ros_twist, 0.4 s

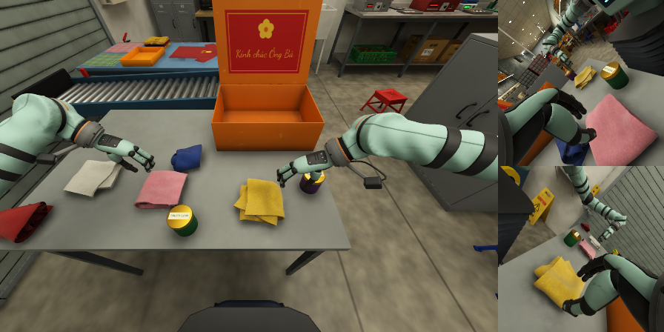R 452 -116 111, 0 15 -99, 5 99 15, 46, tips 13 10 104, 18 69 105, 4 69 105. L 503 301 112, 0 -15 -99, 0 99 -15, 28, tips 13 -19 104, 17 -60 105, 4 -60 105. Base. Head 0 36. Camera 212 1 474, 64 0 -77, 0 -100 0

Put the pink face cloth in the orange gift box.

right_twist: {linear: {x: -0.002, y: 0.041, z: -0.016}, angular: {x: 0.03, y: -0.01, z: 0.11}}
right_gripper: {position: 0.046}
right_thumb: {thumb_x: 0.000, thumb_y: 0.000, thumb_z: 0.000}
right_index: {index_x: 0.000, index_y: 0.000, index_z: 0.000}
right_middle: {middle_x: 0.000, middle_y: 0.000, middle_z: 0.000}
left_twist: {linear: {x: 0.006, y: 0.052, z: -0.019}, angular: {x: -0.06, y: 0.00, z: 0.00}}
left_gripper: {position: 0.028}
left_thumb: {thumb_x: 0.000, thumb_y: 0.000, thumb_z: 0.000}
left_index: {index_x: 0.000, index_y: 0.000, index_z: 0.000}
left_middle: {middle_x: 0.000, middle_y: 0.000, middle_z: 0.000}
cmd_vel: {linear: {x: 0.000, y: 0.000}, angular: {z: 0.000}}
head: {pan: 0.00, tilt: 0.00}
